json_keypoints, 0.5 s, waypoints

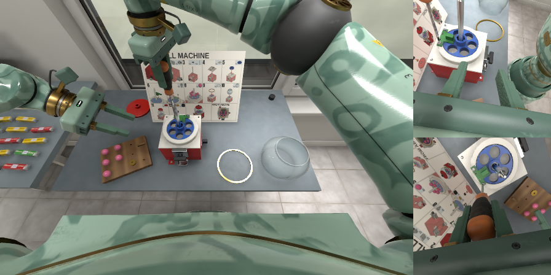R 500 114 302, 1 0 -100, -94 34 0, 29. L 389 226 236, -2 -80 -60, -100 2 0, 46. Base. Head 0 60. Camera 157 0 558, 50 0 -86, -1 -100 0
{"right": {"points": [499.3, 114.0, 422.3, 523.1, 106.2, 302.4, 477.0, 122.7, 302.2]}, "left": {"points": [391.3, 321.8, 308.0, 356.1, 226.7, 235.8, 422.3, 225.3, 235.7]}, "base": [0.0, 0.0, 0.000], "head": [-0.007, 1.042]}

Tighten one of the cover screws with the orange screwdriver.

{"right": {"points": [501.5, 115.2, 422.4, 516.1, 129.5, 302.5, 488.6, 101.9, 302.2]}, "left": {"points": [391.1, 321.1, 307.3, 355.9, 226.2, 234.8, 422.1, 224.7, 234.9]}, "base": [0.2, -0.1, 0.000]}
